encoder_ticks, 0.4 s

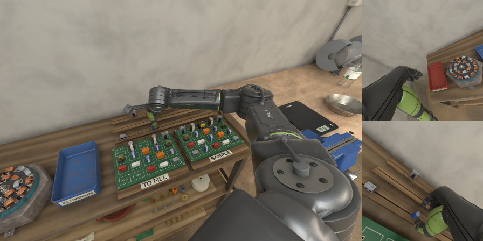R joints 67 55 -75 99 42 -71 68, 557 -304 42, 0 0 -100, 95 -32 0, 20, tips 15 22 124, 15 72 125, 6 43 74, -10 40 66, -21 39 60. L joints -10 119 26 104 105 -63 28, 461 371 330, 0 0 -100, -100 0 0, 96, tips 15 12 123, 21 -106 124, 4 -106 125, -13 -107 122, -28 -104 102. Torso joints 432. Base. Head -42 43. Camera 84 -54 545, 54 -48 -69, -66 -75 0
2808,2675,1191,3175,2531,1239,2819,20,15,22,124,15,72,125,6,43,74,-10,40,66,-21,39,60,1937,3399,2347,3232,3239,1333,2369,96,15,12,123,21,-106,124,4,-106,125,-13,-107,122,-28,-104,102,432,0,0,2048,1576,2541

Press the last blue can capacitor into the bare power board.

2790,2669,1186,3166,2513,1255,2829,13,15,26,124,15,66,125,6,43,74,-10,41,66,-21,39,59,1936,3399,2347,3232,3239,1333,2369,96,15,12,123,21,-106,124,4,-106,125,-13,-107,122,-28,-104,102,432,0,0,2048,1576,2540
